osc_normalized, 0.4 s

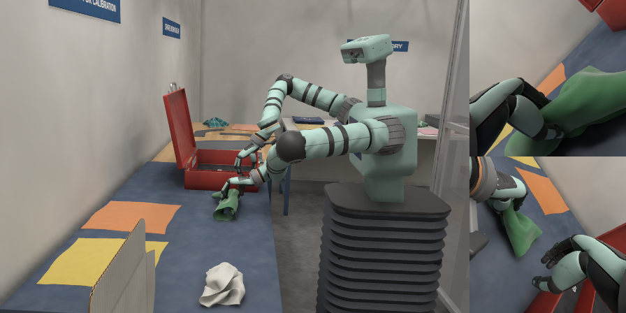R 487 -56 98, -8 -2 -100, 96 27 -8, 24, tips 13 21 104, 18 58 105, 3 58 105. L 548 99 38, 41 7 -91, -90 -15 -42, 24, tips 9 -11 105, 18 -46 107, 3 -48 108. Base. Camera 457 1514 528, 5 -97 -23, -100 -6 4

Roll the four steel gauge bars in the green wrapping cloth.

[0.000, 0.000, 0.000, 0.000, 0.000, 0.000, 0.40, 0.000, 0.000, 0.000, 0.000, 0.000, 0.000, 0.000, 0.000, 0.000, -0.133, -0.004, -0.043, -0.017, 0.139, -0.001, 0.78, 0.000, 0.000, 0.000, 0.000, 0.000, 0.000, 0.000, 0.000, 0.000, 0.000, 0.000, 0.000]
